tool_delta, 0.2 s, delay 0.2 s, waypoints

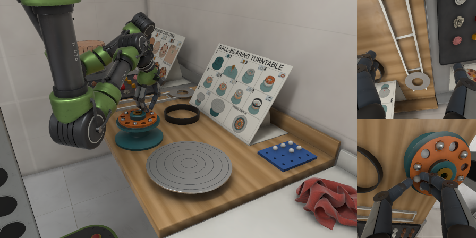R -111 418 932, -6 100 -7, -64 -10 -76, 13, tips 0 -16 145, 12 14 147, -12 15 146. L -155 392 1255, 0 100 -1, -17 1 98, 126, tips 0 86 139, 12 -85 140, -12 -85 140. Base. Camera 522, 0 45 89, 100 0 0

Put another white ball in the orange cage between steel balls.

R500501490500500500504t500498500i500503500m500502501 L500500500t500500500i500499500m500500501 B500500500
